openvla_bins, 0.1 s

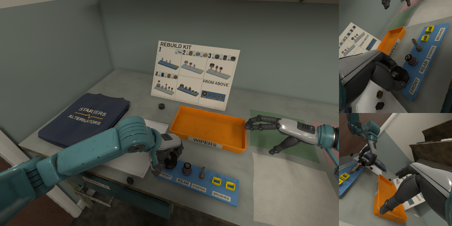R 295 84 520, -49 41 77, -69 -72 -5, 96, tips 15 -12 123, 21 106 124, 4 106 125. L 2 157 553, 0 75 66, -73 45 -52, 45, tips 16 -15 125, 21 -75 125, 4 -76 126. Base. Head 20 41. Camera 545, 0 -75 -66

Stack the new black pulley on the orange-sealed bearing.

128 128 128 128 128 128 255 128 128 128 128 128 128 128 128 128 128 129 129 128 128 128 81 128 128 128 128 128 128 128 128 128 128 128 128 128 128
